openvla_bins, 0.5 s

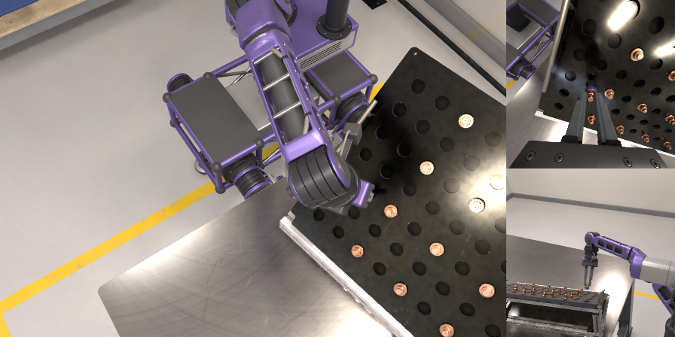R 190 45 863, 43 14 89, 83 32 -45, 15. Camera 1835, -2 -47 -88

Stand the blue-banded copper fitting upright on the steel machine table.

127 128 126 128 128 128 1
